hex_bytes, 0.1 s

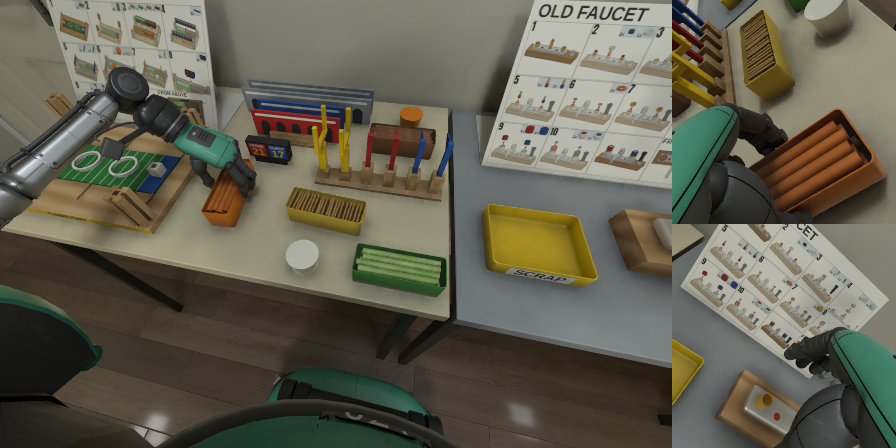R 477 176 162, 0 100 0, 20 0 98, 96, tips 15 -12 123, 21 106 124, 4 106 125, -13 107 122, -28 104 102. L -234 424 377, 0 100 -1, -99 0 14, 49, tips 15 -14 124, 23 -77 125, 6 -77 125, -10 -40 63, -21 -39 57. Base. Head 13 48. Camera 460, -3 83 55, 100 3 0

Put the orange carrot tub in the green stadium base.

8008008008008008000008008008008008008008008008008008008008008008007F880273F800800800A628008008008008008008008008008008008007FA8047ED800800800800800
